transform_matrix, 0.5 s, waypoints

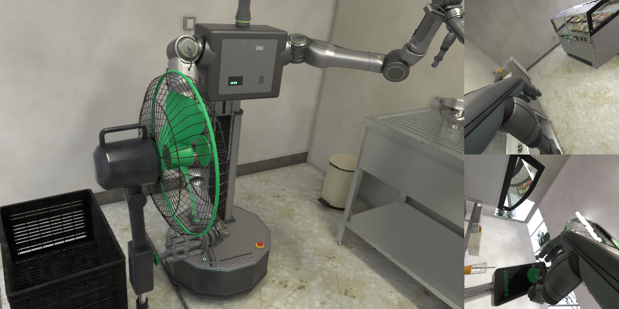R 693 -505 805, 8 -100 0, 77 6 63, 67, tips 18 13 148, 25 98 150, 5 98 149, -15 98 145, -33 101 130. L 689 496 1332, 0 0 -100, -100 0 0, 114, tips 18 13 147, 25 -124 148, 5 -124 149, -15 -125 145, -33 -123 122. Camera 1526 -752 1567, -80 41 -44, 42 90 8
right matrix: 0.630 0.773 0.076 0.693 0.045 0.062 -0.997 -0.505 -0.776 0.631 0.004 0.805; gripper: 0.067; thumb: 0.018 0.013 0.148; index: 0.025 0.098 0.150; middle: 0.005 0.098 0.149; ring: -0.015 0.098 0.145; little: -0.033 0.101 0.130
left matrix: 0.000 -1.000 -0.003 0.689 -1.000 0.000 0.000 0.496 0.000 0.003 -1.000 1.332; gripper: 0.114; thumb: 0.018 0.013 0.147; index: 0.025 -0.124 0.148; middle: 0.005 -0.124 0.149; ring: -0.015 -0.125 0.145; little: -0.033 -0.123 0.122

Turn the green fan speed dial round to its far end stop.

right matrix: 0.629 0.774 0.076 0.689 0.044 0.062 -0.997 -0.450 -0.776 0.631 0.005 0.805; thumb: 0.018 0.013 0.149; middle: 0.005 0.097 0.149; ring: -0.015 0.099 0.145; little: -0.032 0.101 0.130
left matrix: 0.000 -1.000 -0.001 0.689 -1.000 0.000 0.000 0.497 0.000 0.001 -1.000 1.332
